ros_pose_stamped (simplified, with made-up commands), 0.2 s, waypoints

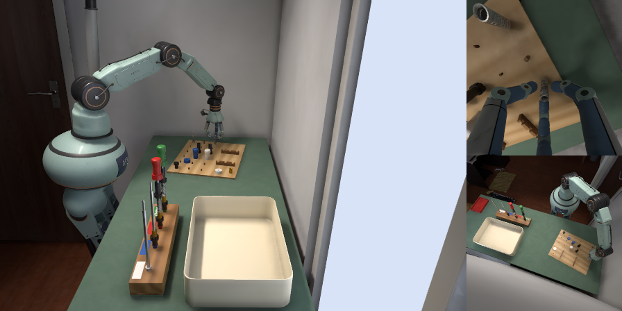R 484 402 55, 1 -1 -100, 94 34 0, 27, tips 0 -21 146, 19 10 147, -19 10 146. Base. Camera 527 -1444 776, 3 91 -41, 100 -2 3
pose: {position: {x: 0.4844, y: 0.4021, z: 0.0548}, orientation: {x: 0.574, y: 0.819, z: 0.000, w: 0.005}}
gripper: {position: 0.0267}
thumb: {thumb_x: 0.0000, thumb_y: -0.0214, thumb_z: 0.1465}
index: {index_x: 0.0186, index_y: 0.0103, index_z: 0.1469}
middle: {middle_x: -0.0187, middle_y: 0.0105, middle_z: 0.1465}
base: {forward: 0.0000, left: 0.0000, turn_left: 0.000}

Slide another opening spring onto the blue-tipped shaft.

pose: {position: {x: 0.4845, y: 0.4022, z: 0.0557}, orientation: {x: 0.574, y: 0.819, z: 0.000, w: 0.005}}
gripper: {position: 0.0165}
thumb: {thumb_x: 0.0000, thumb_y: -0.0165, thumb_z: 0.1465}
index: {index_x: 0.0136, index_y: 0.0074, index_z: 0.1469}
middle: {middle_x: -0.0147, middle_y: 0.0085, middle_z: 0.1465}
base: {forward: 0.0000, left: -0.0001, turn_left: 0.000}
